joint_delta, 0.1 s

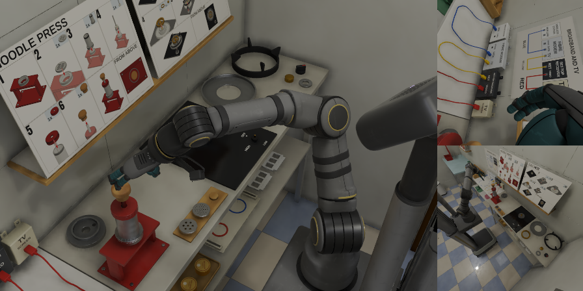R joints -124 -34 -64 95 -59 64 0, 458 193 392, 37 -27 -89, 60 80 1, 70, tips 13 -2 104, 18 81 105, 4 81 105. Torso joints 537. Base. Camera -62 747 1186, 36 -63 -69, -87 -50 0

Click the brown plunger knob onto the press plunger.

R502502507498504508500500t500500500i500500500m500500500 B500500500
